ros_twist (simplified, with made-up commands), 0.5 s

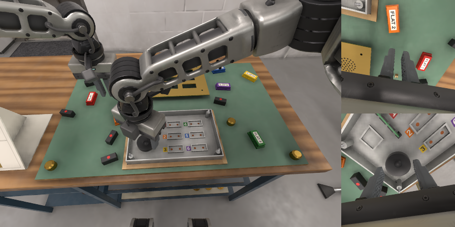R 319 71 58, 0 1 -100, -47 -88 0, 56. L 468 200 88, 0 0 -100, -5 100 0, 14. Base. Head 0 53. Camera 114 0 450, 60 0 -80, 0 -100 0

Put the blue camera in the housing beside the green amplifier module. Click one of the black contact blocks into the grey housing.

right_twist: {linear: {x: 0.000, y: 0.000, z: 0.052}, angular: {x: 0.00, y: 0.00, z: 0.00}}
right_gripper: {position: 0.056}
left_twist: {linear: {x: 0.000, y: 0.000, z: 0.000}, angular: {x: 0.00, y: 0.00, z: 0.00}}
left_gripper: {position: 0.014}
cmd_vel: {linear: {x: 0.000, y: 0.000}, angular: {z: 0.000}}
head: {pan: 0.00, tilt: 0.00}
